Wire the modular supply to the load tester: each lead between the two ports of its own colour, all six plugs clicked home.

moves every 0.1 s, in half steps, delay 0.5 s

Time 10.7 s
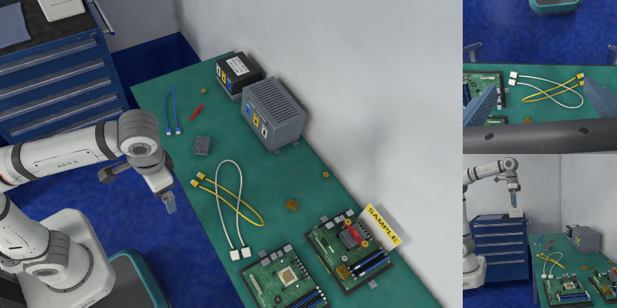C557 R462679335501600500442500582110e375648318

hold
B502500503
B508500511
B516500525
B525501540
B533501556
R500500502 B540502570
B545503582
R500500504 B550504593
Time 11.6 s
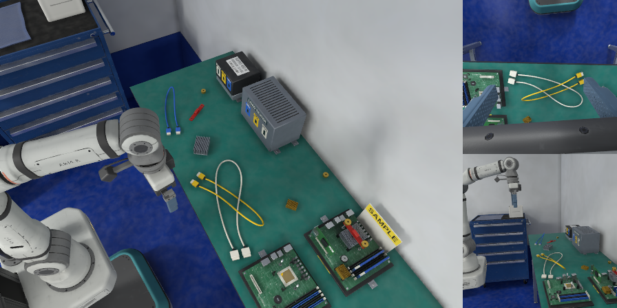C557 R463679336501600500442500581110e376648319

B553506601
R498500504 B555507605
B554507606
B554510601
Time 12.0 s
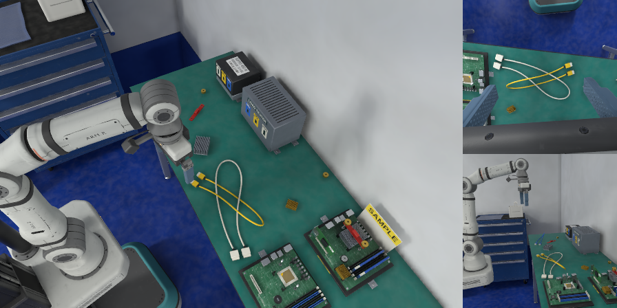C557 R470679353501600500435500576110e385648329

B552512592
B547511584
B542513569
B537516548
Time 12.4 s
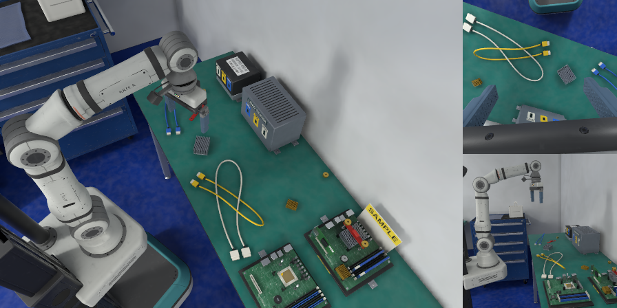C557 R475680395500600500419500558110e397648347

R496502504 B529516537
B522517524
B514519507
R498500502
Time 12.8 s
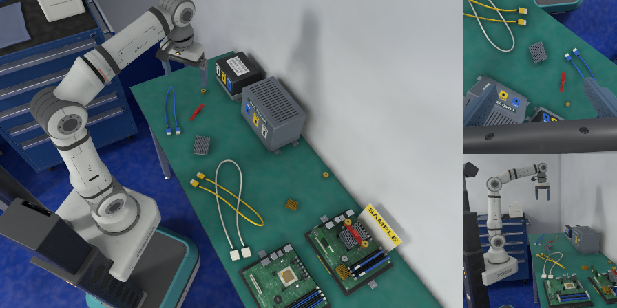C557 R471679432500600501407500536110e406648368

hold
R502498496
hold
hold
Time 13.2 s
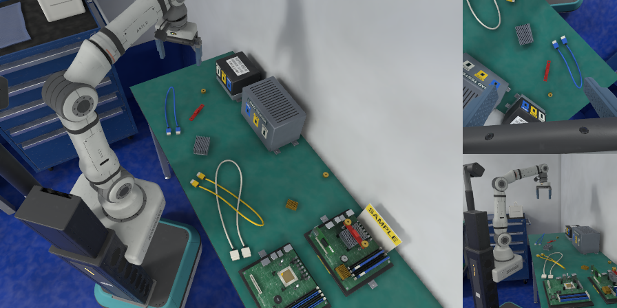C557 R465679450500600501403500525110e409648381

hold
hold
hold
R491524509498500500460 B500500500
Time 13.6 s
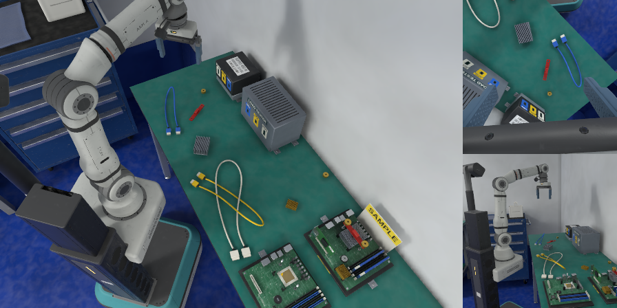C557 R465679451500600501403500525110e410648383

R478550521494496503460
R469576528485488510460
R465592528473480513460
R467602526471478509460
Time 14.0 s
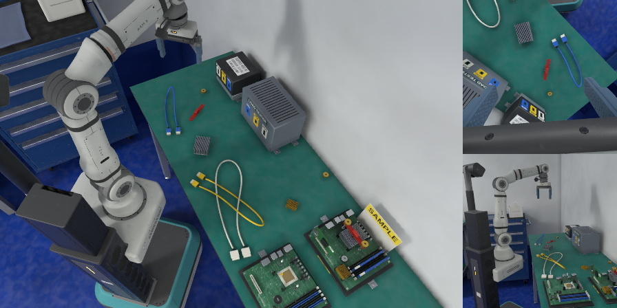C557 R466679452500600501403500525110e410648383

R470604523474480503460
R476604519478482498463
R480606518477482494500
R482608516479482494500
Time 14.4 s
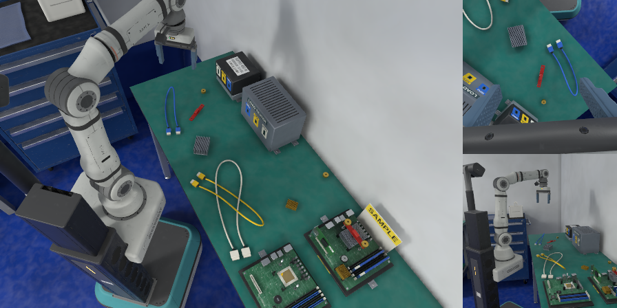C557 R462689455498600495402499522100e410648384

R483608514479480494500
R489608509479480494500
R491608509479480494500
R492608505479482494500
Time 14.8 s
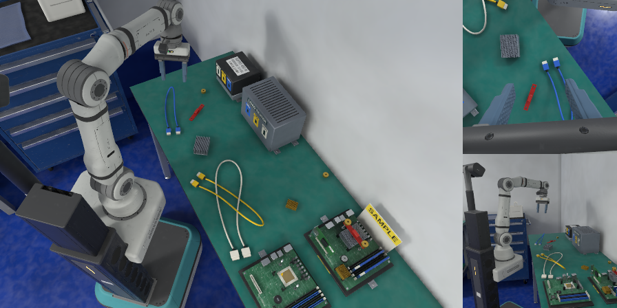C557 R455713460497596473400499506059e414649393

R494608503479484496500
R498602500480486500500
R498590500482488502500
R498572498484492502500
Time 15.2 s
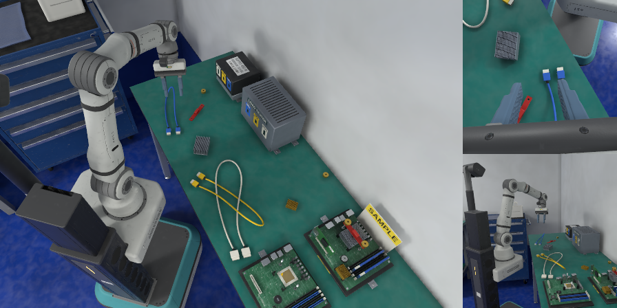C557 R452736463507591458400503491045e417651405

R498554498486498502500
R500530498
hold
hold
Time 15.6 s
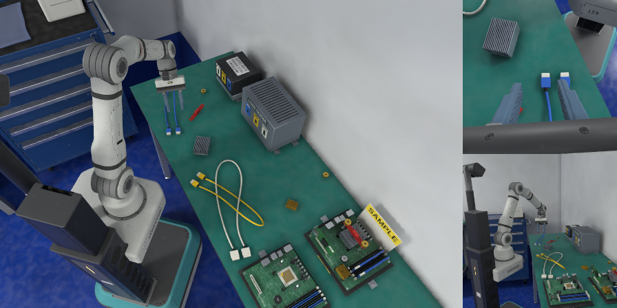C557 R451758464514583446402503479045e420657420

hold
R499508494500502502486
R500516486500504502500
R500522482500506500500
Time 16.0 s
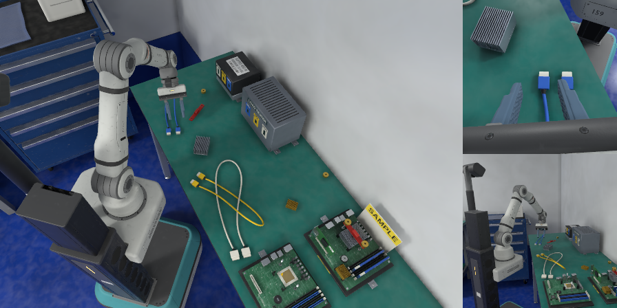C557 R451768464514579440403500477045e422663431

R500524484500508500500
R498526486500510500500
R501526488500508500500
R499524492500506500500
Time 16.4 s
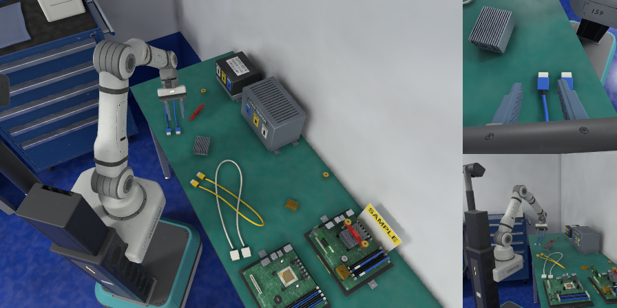C557 R451769463514579440402500478045e423663430

R500522496500504500500
R500518500
R500516500
R500516500
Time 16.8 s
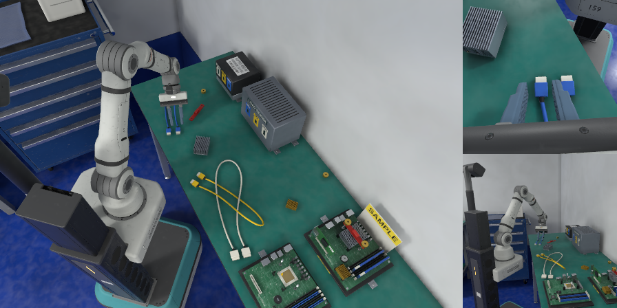C557 R451774460509579439401500484031e424664432

R500514500
R500510500
R500506500
R500504500
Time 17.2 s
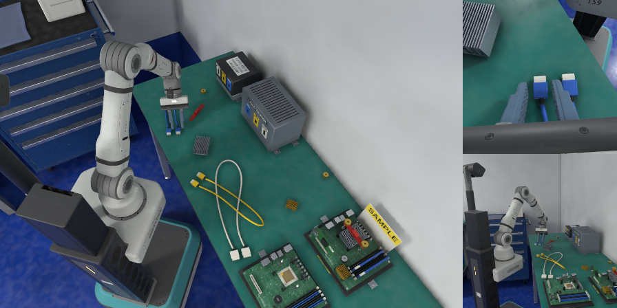C557 R451779459508579439401500487031e426666434

hold
hold
R500500498500500500470
hold
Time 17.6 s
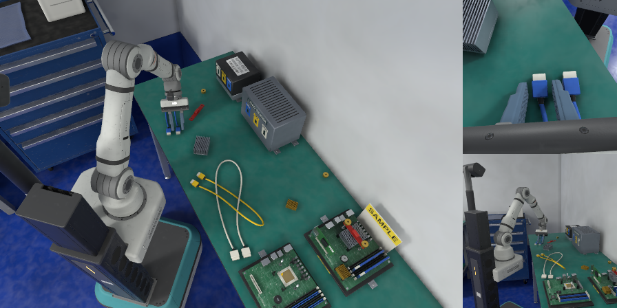C557 R451782459508579439401500487031e426667435

hold
R500500500
hold
hold
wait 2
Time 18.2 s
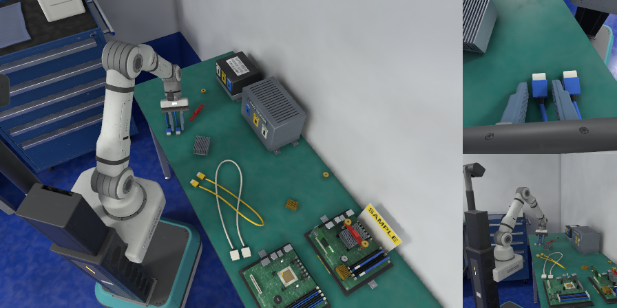C557 R451782459508579439401500487026e426667436

R502472502502500500500
R505444508504498500500
R516426520512482497500
R528428533514464496500
R535442540502444500500
R537458540484432504500
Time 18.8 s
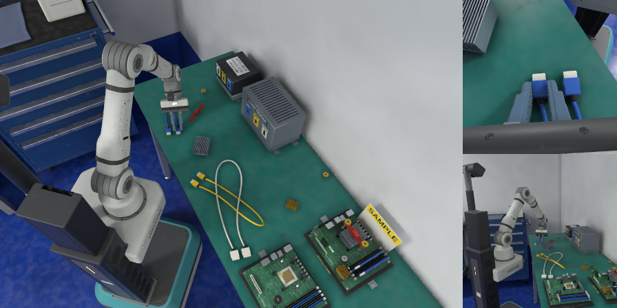C557 R451782459508579439401500487019e426667436

R537472540470426505500
R534478536464428506500
R534482534458430505500
R534484536454434505500
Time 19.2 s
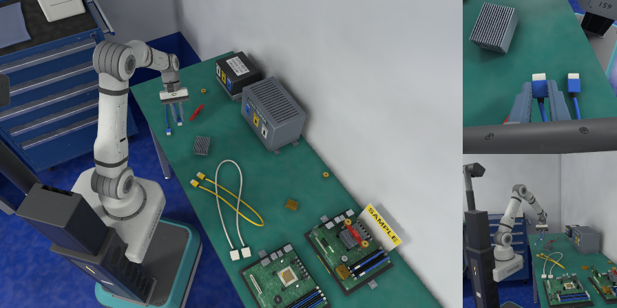C557 R454769463517583446403502474019e423661427

R534486536448436504500
R534488534446440504500
R532490535442444504500
R532492537438448503500
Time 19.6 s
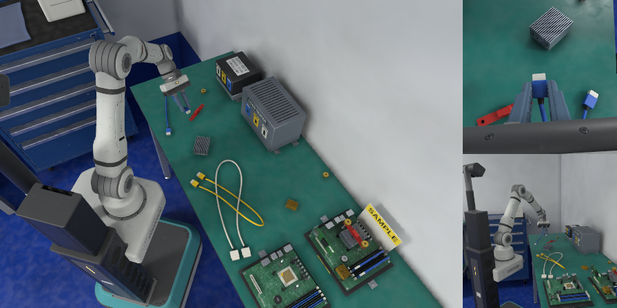C557 R462762471541574447428490431019e420662430

R532494539436452503500
R532494539434454501500
R535496540430458502500
R535498540428462500500
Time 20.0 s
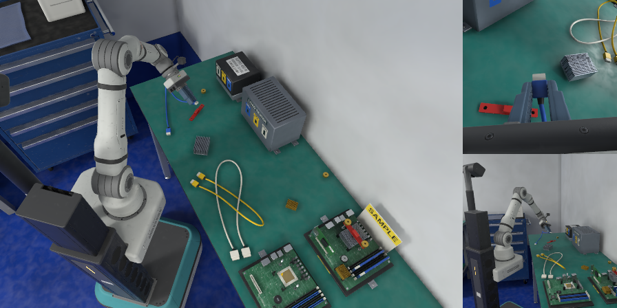C557 R469759478564557448466459415019e418668438

R539504546425468498500
R542508548427474496500
R548520547441482497500
R549530545461490496500
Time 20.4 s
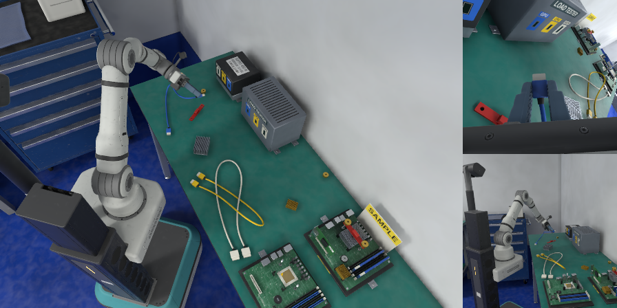C557 R476757487581534452495423436019e418675447

R544534535481498496500
R537532524496504498500
R521520512
hold
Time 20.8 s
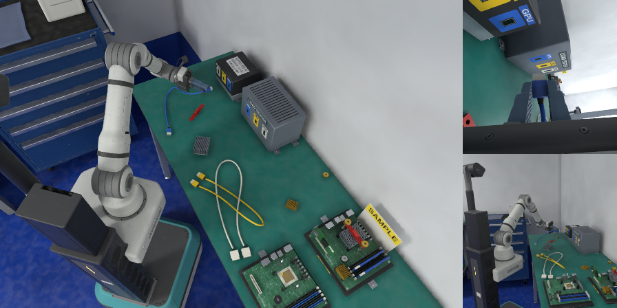C557 R484758496591510460504401484019e420685456

hold
hold
hold
R510498501
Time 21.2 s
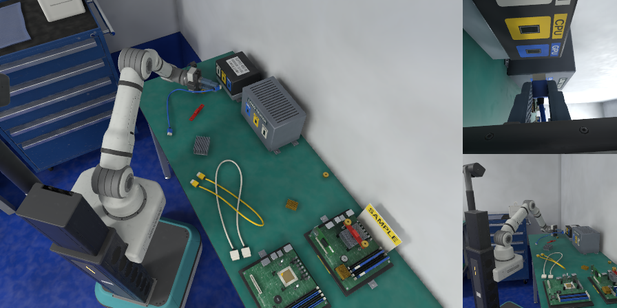C557 R493764504592501461502400502019e425697464

R522498502502502502500
R527500505
R521500508
R515500508
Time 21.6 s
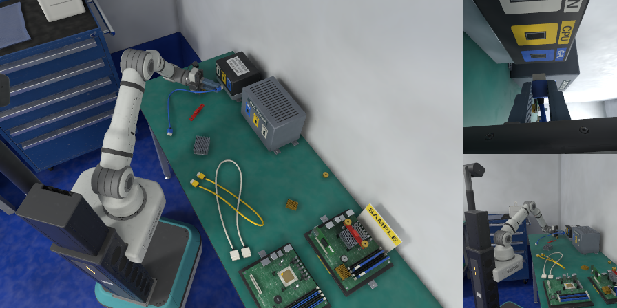C557 R494765504592501461502400502019e426698464

R511500505
R508500503
R506498503
R506498503
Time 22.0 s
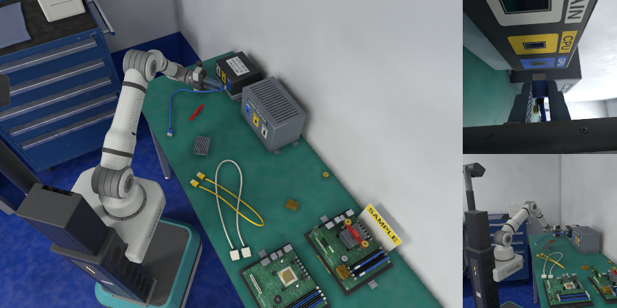C557 R498765505592502460503400501019e428699464

R504500504
R506500503
R508500503
R508500503
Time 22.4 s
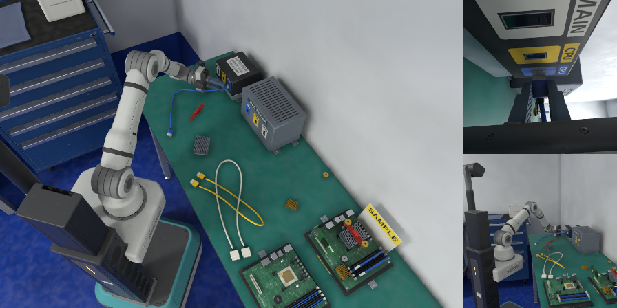C557 R500765506592502460503400501019e429700465

R513500505
hold
hold
R508500501500496500500
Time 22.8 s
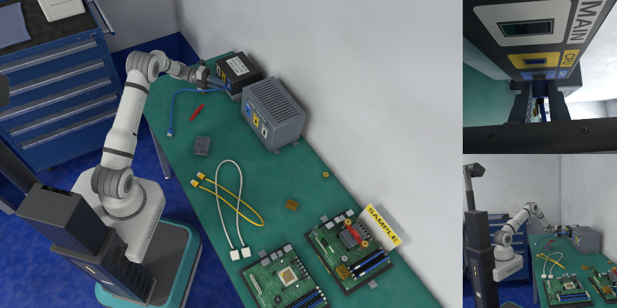C557 R501765507592502460503400501019e430701465

hold
hold
R511500505
R515500506
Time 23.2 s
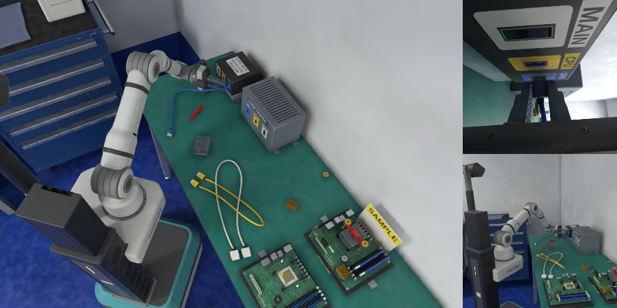C557 R502765507591502460503400501019e430701465

R519500506
R521500508500496500500
R523500507500494500500
R525500507
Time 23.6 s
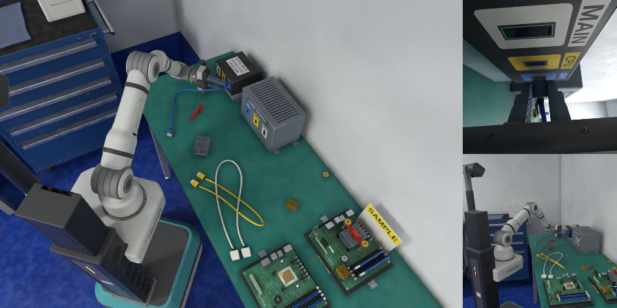C557 R502765507592502460503400501019e430701465

hold
hold
R512500503500496500500
R504500502500498500500
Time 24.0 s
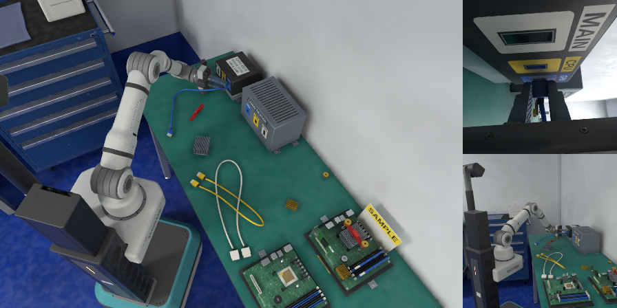C557 R503765508592502460503400501019e431702465

R500498500
hold
hold
R498500500500500500513
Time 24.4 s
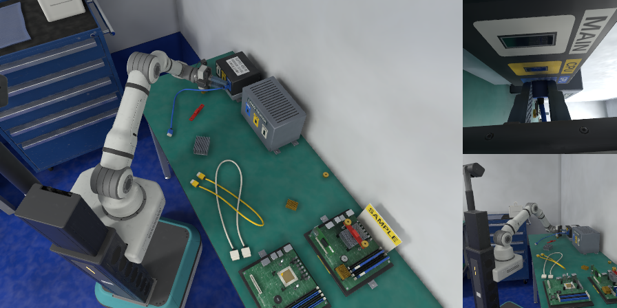C557 R503765508592502460503400501019e431702465

hold
hold
hold
R498498500
R483498506
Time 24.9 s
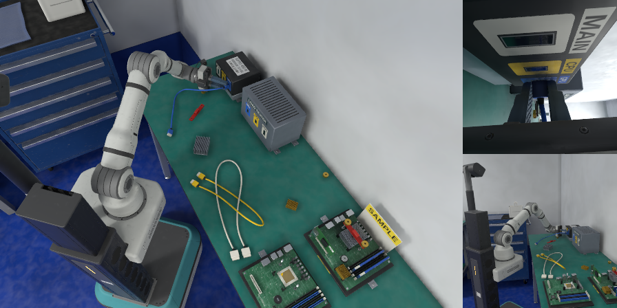C557 R503765508592502460503400501019e431702465

R461494510500498500500
R439470509504494502500
R427444498516492502500
R429438476545500503500
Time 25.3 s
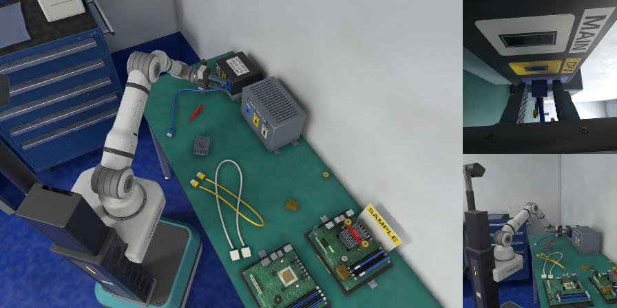C557 R502765508592502460503400501032e431702465

R437452457569514504512
R446468446579526505500
R447480443579534503500
R451488443577542503500
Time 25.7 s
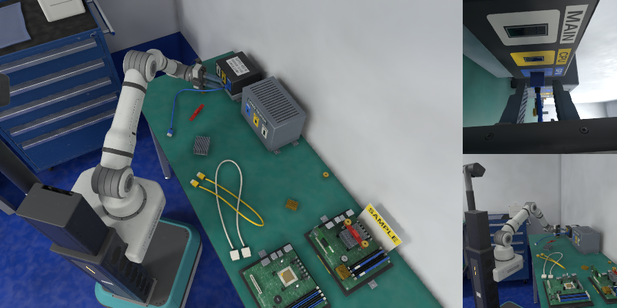C557 R495763510593503462503400500032e426699465

R453496443575546504500
R453500443571552502500
R454504445566556501500
R454508449562560499500
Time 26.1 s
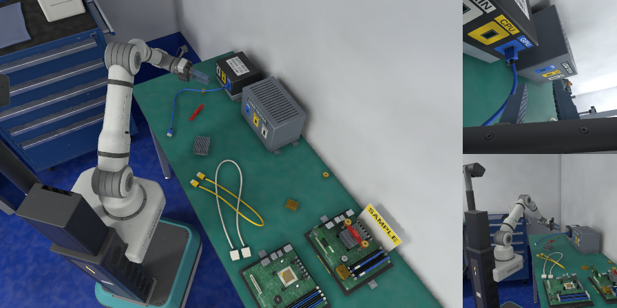C557 R482753502590521461504409459036e418682454

R456512447558564500500
R454516447552568498500
R454518449546572499500
R454522449540574498500
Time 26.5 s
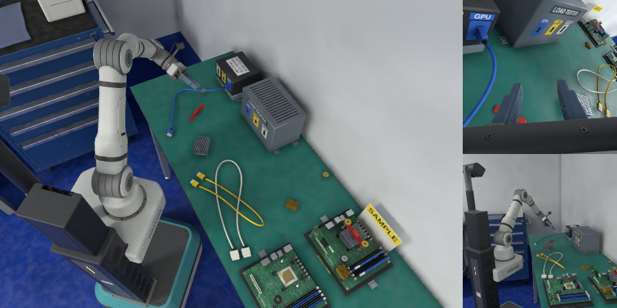C557 R471751490575547453485443419044e416671443

R454526447534578496500
R452532445526580495500
R452538447520582496500
R456546451510578497500
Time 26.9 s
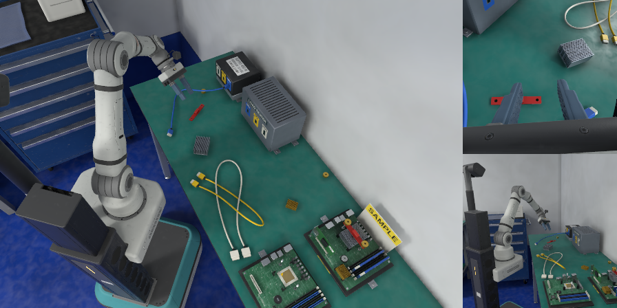C557 R463753480556565449452476416044e417664433

R463552458502568498500
R475554471492544501500
R486548481488520503500
R493530491
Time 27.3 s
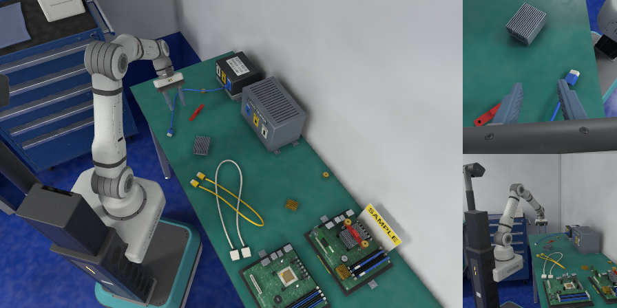C557 R453758469529579446414497450044e419660426

R498510496496500500500
hold
hold
hold
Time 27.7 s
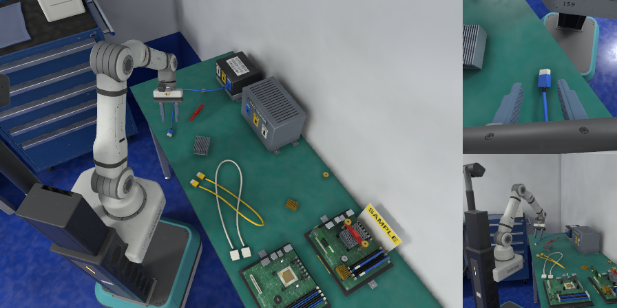C557 R444770459500581442400501502044e423661427

hold
R501508490500510500489
R500516480500518500500
R500522484498514500500
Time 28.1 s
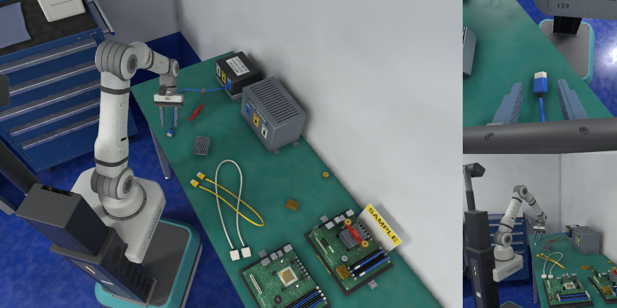C557 R443774458498579438400500504044e424664431

R499524494
R500526500
R500522498
R500516498
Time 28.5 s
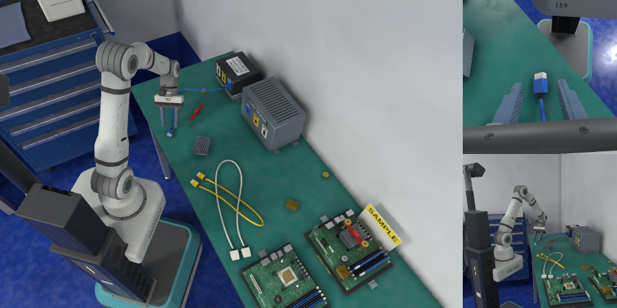C557 R443774457496579438400500506044e424664431

R500512500
R500508500
R500502500
hold
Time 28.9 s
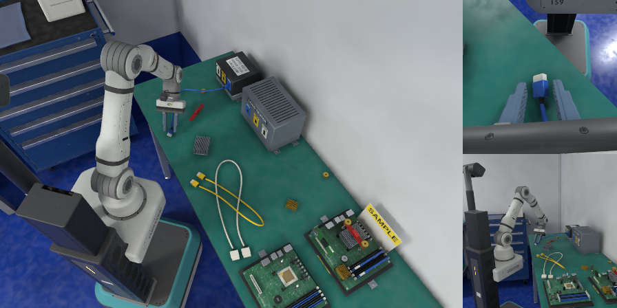C557 R443780455492578438401500513033e427665433

R500502500502500500467
hold
hold
hold
hold
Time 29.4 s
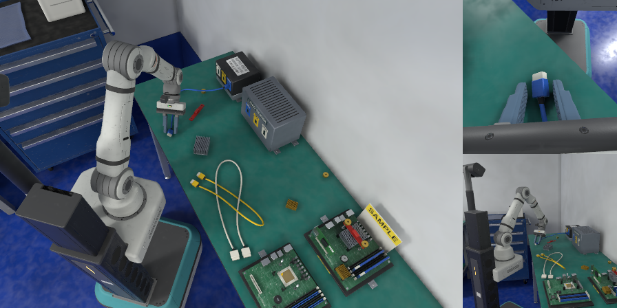C557 R443782455492578438401500513033e427667434

hold
hold
hold
R502470500
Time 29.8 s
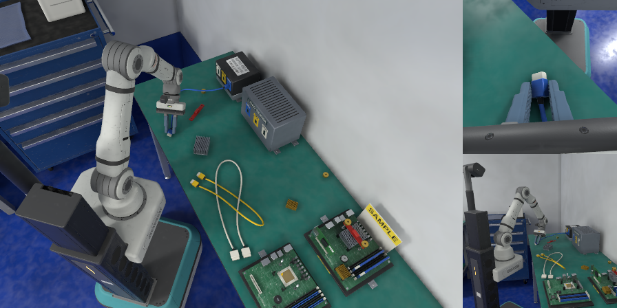C557 R443782455492578439401500513022e427666434

R504438502506498497500
R507410505521486494500
R513398507535470488500
R521388508536450484500
R529384509530434483500
R536386512520426480500
R546388513511424477500
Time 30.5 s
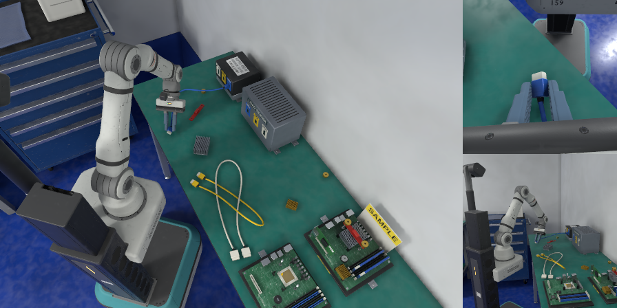C557 R444776456493580440401500512021e425663430

R558392512501424472500
R572396512492426469500
R592410512480430466500
R608428510466434466500
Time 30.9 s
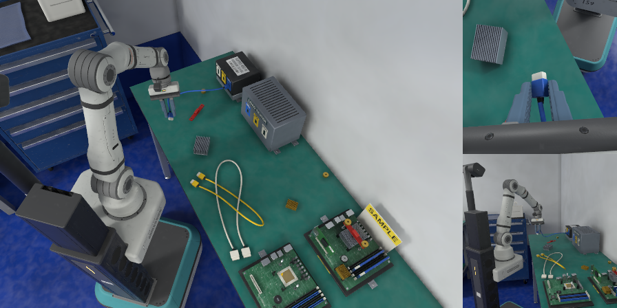C557 R448753457518591463403511480021e415651404

R620462509448440470500
R621494507437446473500
R615530505427450480500
R603554505422452487500
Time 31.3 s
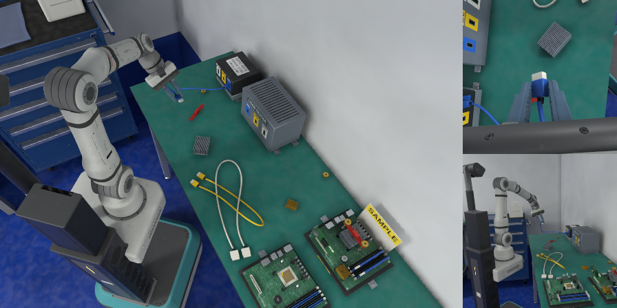C557 R459731459550585484431528433021e409648385

R589576506419454493500
R577590507417454499500
R565604509418454503500
R555612510422458507500
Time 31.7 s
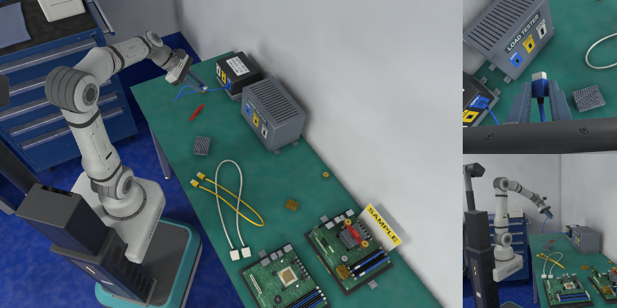C557 R483721461573567486473510404021e410648389

R546612511437468509500
R538604512455478511500
R529582509473490509500
R521560506487498506500
